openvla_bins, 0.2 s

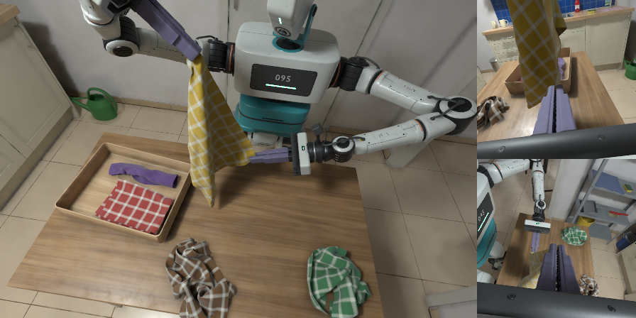R -87 -204 457, 70 57 43, -16 71 -69, 3. L 49 -3 761, -96 10 25, 8 -79 60, 2. Base. Camera 800, 6 -59 -80

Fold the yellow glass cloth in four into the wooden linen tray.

123 134 127 131 128 128 2 147 132 114 127 142 120 0 128 128 128
